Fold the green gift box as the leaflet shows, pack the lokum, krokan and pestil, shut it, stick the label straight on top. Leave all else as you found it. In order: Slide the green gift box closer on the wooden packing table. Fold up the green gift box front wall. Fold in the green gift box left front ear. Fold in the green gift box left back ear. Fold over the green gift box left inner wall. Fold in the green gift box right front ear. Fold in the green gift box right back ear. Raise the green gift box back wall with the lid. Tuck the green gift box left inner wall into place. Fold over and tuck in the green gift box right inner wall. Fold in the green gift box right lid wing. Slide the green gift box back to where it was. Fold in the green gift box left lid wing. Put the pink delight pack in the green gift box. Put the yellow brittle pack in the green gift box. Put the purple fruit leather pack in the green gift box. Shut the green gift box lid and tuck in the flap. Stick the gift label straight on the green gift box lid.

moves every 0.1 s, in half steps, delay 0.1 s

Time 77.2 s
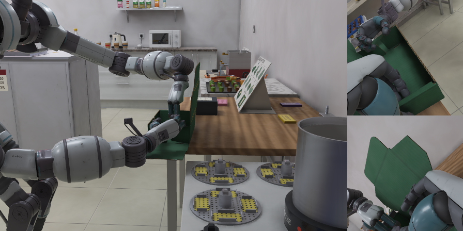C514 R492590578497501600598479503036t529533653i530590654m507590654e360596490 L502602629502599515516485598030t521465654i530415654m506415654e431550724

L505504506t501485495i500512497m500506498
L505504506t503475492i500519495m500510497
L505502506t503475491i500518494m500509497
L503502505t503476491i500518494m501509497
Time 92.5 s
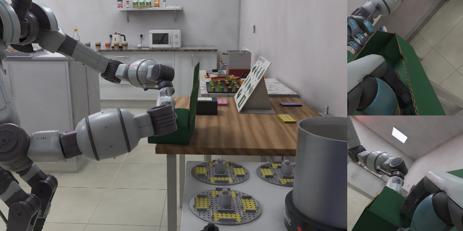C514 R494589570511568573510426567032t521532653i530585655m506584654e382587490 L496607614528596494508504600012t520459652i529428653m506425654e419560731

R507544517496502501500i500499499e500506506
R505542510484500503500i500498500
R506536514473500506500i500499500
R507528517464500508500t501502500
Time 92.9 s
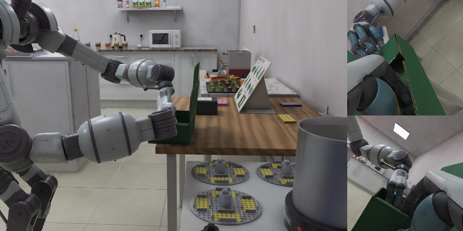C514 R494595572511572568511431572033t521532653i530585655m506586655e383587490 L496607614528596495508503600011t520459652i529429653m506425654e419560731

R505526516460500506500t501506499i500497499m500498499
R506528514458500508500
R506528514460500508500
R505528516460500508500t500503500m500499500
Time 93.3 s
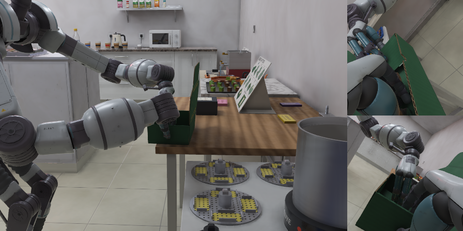C514 R494599573507590543514456589030t521533652i530584654m506585654e390577485 L496607614528596494508504600011t520458652i529429653m506425654e419560731

R505524516460500506500
R505520516460500506500t501504500i500497500e543460497
R506516514460500506500t501507499
R507514513460500508500m500499500
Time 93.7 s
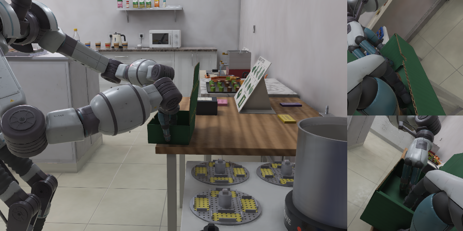C514 R494601575503598518515482597031t521531653i530583654m506584654e398570484 L496607614528596494508504600011t520458652i529429653m506425654e419560731

R505514512460500508500t501509498i500497499m500498500
R505510512462500507500
R505506510465500506500t501507499i500499500
R506504508478500503500t501506499i500501500m500501500
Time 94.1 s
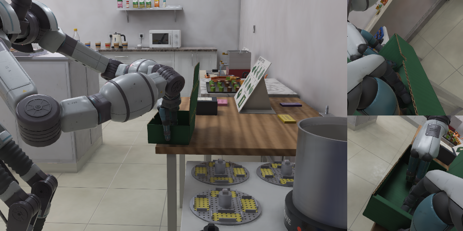C514 R494602575499600492515508598029t521532653i530581653m506582654e407564488 L496607614528596494508504600011t520458652i529429653m506425654e419560731

R505502504t501505499i500502500
Rt500505499i500502500m500502500
Rt500504500i500502501
Rt500505499
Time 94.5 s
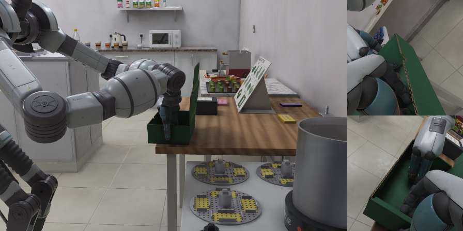C514 R495602575499599488515512598032t521531653i530584654m506584654e409563488 L496607614527596494508504600011t520458652i529429653m506425654e419560731

Rt500506499i500499500m500499500
hold
R504504501497500501500t501514497i500493499m500497500
R504504499493500502500t502521495i500489498m500495499
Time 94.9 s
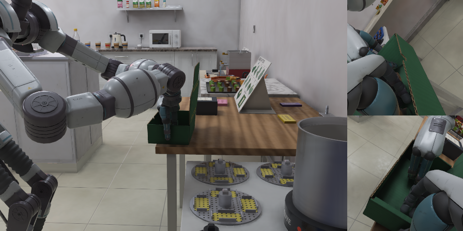C514 R494602575498599488515513598031t521532653i530583654m506584654e409563488 L496607614527596494508504600011t520458652i529429653m506425654e419560731

R504504499493500502500t502521494i500490497
R503504499t502523493i500490497m500494498
R503502499t501522494i500490498m500495499
R503502497t502522494i500489498
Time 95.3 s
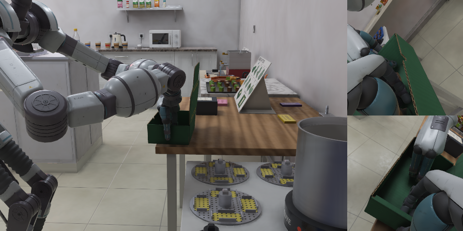C514 R494603574498599485515515598023t521536653i530579654m506580653e409562488 L496607614527596494508504600011t520458652i529429653m506425654e419560731

R504502495t502523493i499489497m500494498
R502504494497500501500i499488496
Rt502525492i499486496m500492498
R504504495i500485495m501491497
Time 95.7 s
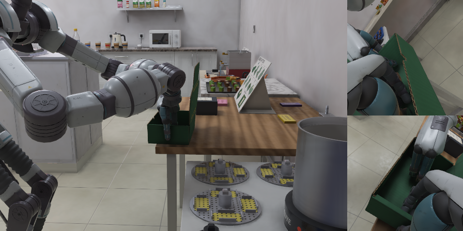C514 R494603574498599485515515598020t521538652i529579654m505580653e409562488 L496607614527596494508504600010t520458652i529429653m506425654e419560731

Rt502525491i500485495
Rt502526491i500484495m501492497
R504502501
Rt503524491i500487495m500494498
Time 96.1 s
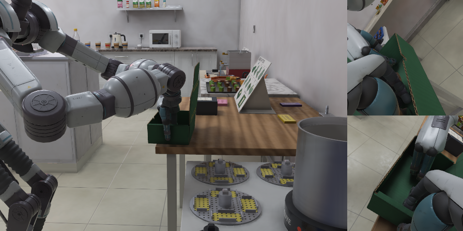C514 R494603572498599484515516598007t521545651i530572652m506573651e409562487 L496607614527596494508504600011t520458652i529429653m506425654e419560731

Rt503523491i500488496m500495499
Rt503523491
hold
Rt502517494i499492497
Rt500505498i500498499m500499499
R504504508t500500499i500501500m500501500
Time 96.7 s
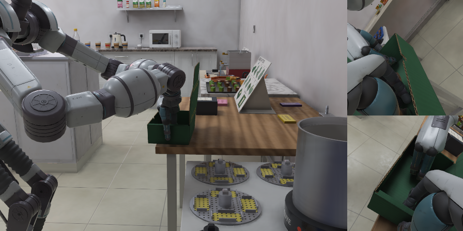C514 R494603572498599484515516598005t521545651i530570652m506571652e409562487 L496607614528596494508504600011t520458652i529429653m506425654e419560731

R505506506t500500499
Rt500501500i500502500m500502500
Rt500502500i500502500m500502500
Rt500499500i500504500m500504500
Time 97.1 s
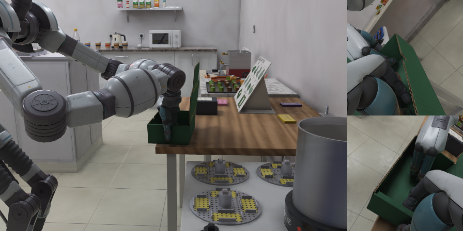C514 R494603573498599484515516598011t521541652i530572652m506573651e409562488 L496607614527596494508504600010t520458652i529429653m506425654e419560731

Rt500494500i500508501m500508501
Rt501492501i500508502m500509502
Rt501491501i500507502
Rt500496501i500504501m500504502
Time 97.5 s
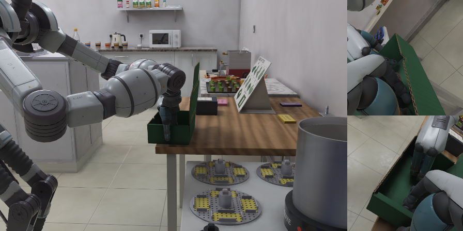C514 R494603573498599484515516598027t522533653i530581654m506582653e409562488 L496607614527596494508504600010t520458652i529429653m506425654e419560731

R504496501i500503500
R504482501
R504458499504500499500i500501500
R503436497509500499500
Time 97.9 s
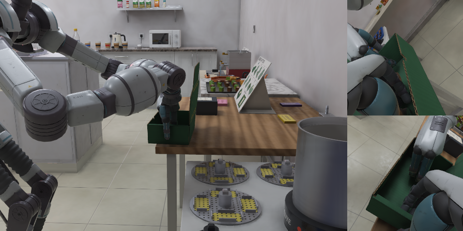C514 R494599573498599485515515598031t521532653i530584654m506584654e410561487 L496607614527596494508504600010t520458652i529429653m506425654e419560731

R504430495517500499500
R502442492526500498500
R502462486535500496500
R502478482537500495500e455518469
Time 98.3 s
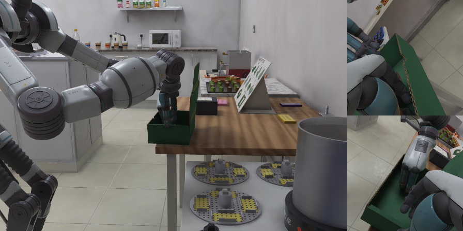C514 R494586572501600501515499599031t521532653i530584654m506584654e406560483 L496607614527596494508504600010t520458652i529429653m506425654e419560731

R500492475537500495500
R498506472537500495500
R499516470537500495500
R500526473533500496500
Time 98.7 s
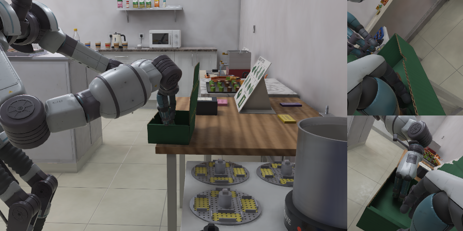C514 R493585568505596526514474595031t521532653i530584654m506584654e396566478 L496607614527596494508504600010t520458652i529429653m506425654e419561731

R502534480524500497500
R503540490515500499500
R505538497508500501500
R504536499506500500500
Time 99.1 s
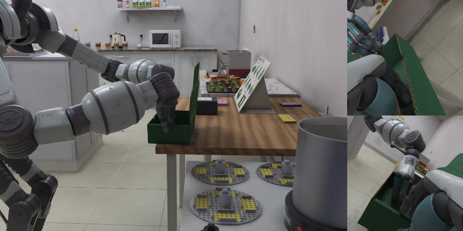C514 R493590566506592538514462591031t521532653i530584654m506584654e390570478 L496607614527596494508504600010t520458652i529429653m506425654e419560731

R503530499
Rm499500501
R504524501
hold
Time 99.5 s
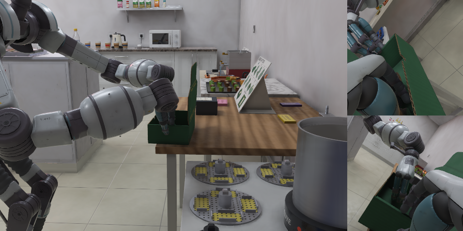C514 R493591566508591541513458590033t521532653i530585654m506586654e389573479 L496607614528596494508504600010t520458652i529429653m506425654e419561731

hold
R506506502t500502500i500500501m500501501 L503538505
R507488498499500504500t500505500i500501500 L503542505
R513462479503500503500 L503544505
R521440454513500500500t500504500
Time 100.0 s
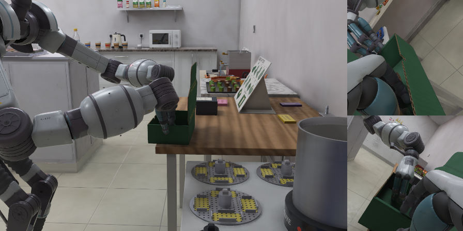C514 R493589566507591541513458590030t521535653i530586655m506586655e389572479 L496607614528596494508504600010t520458652i529429653m506425654e419561731

R534442427521500498500t500504500e500482487
R545460411526500498500t500502499i500497499m500498499 Lt502498500i501498501
R567466414520500498500t501511497i500491498m500495499
R586470435511500499500t500501500i500498500m500497500
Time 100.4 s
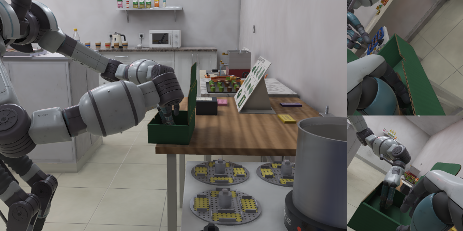C514 R499578551509584554513446583025t522539653i530584654m506585654e391569478 L496607614528596494507504600010t520458652i529429652m506425654e419560731

R603476467504500499500i500499501m500496500
R604488495i500499502m500496501
R580498534i500497501m500496501e568476545 Lt502499500
R544502560i500495500m500497501 Li501497501
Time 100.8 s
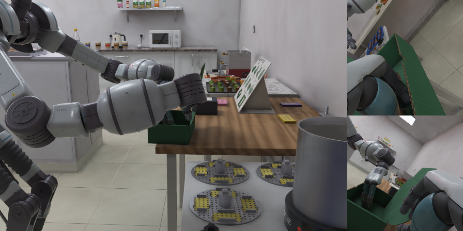C514 R517573546509582557512442581019t521540653i530581655m506578654e407563487 L496607614528596494507504600010t520457652i529429652m506425654e419560731

R500506554t501510498i500493498m500498499
R466506529497504501500t502518495i500488496m500497498
R446508512500518500500t500498501i500500501m500502501 Lt501498500i501499501
R440510510500532500500t499491502i500504501m499504502 Lt502497500i500500501
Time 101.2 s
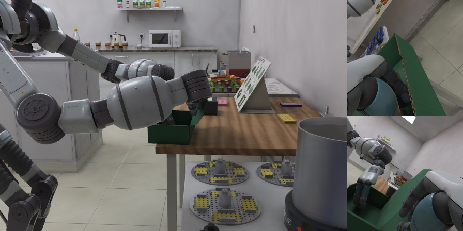C514 R517572554509582556513443581003t522549651i530572653m506573653e406565487 L496607614528596495507504600010t520457652i529428652m506425654e419560731

R449510515500540500500i500505502 Lt502496499m500501500
R460508519502540501500e406516447
R471508524502540501500m501500500e420508454 Lt502497499
R477508526500540500500m501499500 Lt502499500
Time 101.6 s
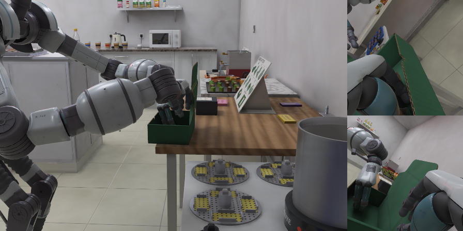C514 R505573557524583551535444575016t521540653i530576655m505577655e382571474 L496607614528596494508504600009t520456652i529429652m506426654e419561731

R482504530500542500500m500499500 Lm500499500
R486502531501542498500 Li501497502
R489504534503540499500
R493504536501538498500e475528513
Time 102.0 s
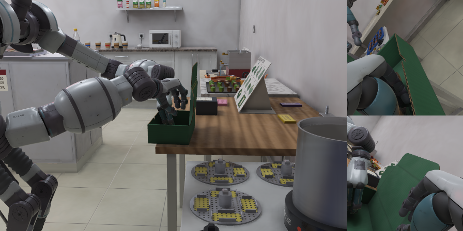C514 R501573563538582542554443562015t521540653i530576655m506576655e373570468 L496607614528596494508504600008t520456651i529430652m506425654e419561731

R498504539500538500500e484560545
R504504541500540500500
R511504539500542500500 Lt502501501
R515504538498544499500
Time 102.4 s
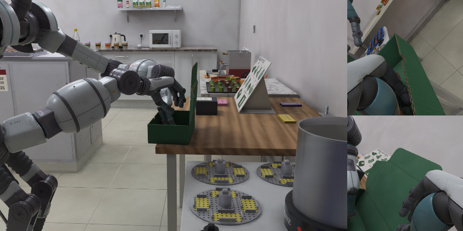C514 R500572569547582533567443548015t521540653i530576655m506576655e371580476 L496607614528596494508504600008t520456651i529430652m506425654e419561731

R520504536498544499500
R525504535498544499500
R532504531497542501500 Lt501502501i501496502
R535504530497542501500 Lt501503501
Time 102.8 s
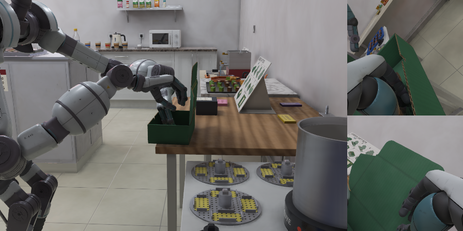C514 R502572575555582519577442526015t521540653i530576655m506576655e372598499 L496607614528596494508504600008t520455652i529430652m506425654e419561731

R540506527497542501500
R542508526497542501500 Lm500499500
R547510517497530501500 Lt501504501i501495502
R549514509
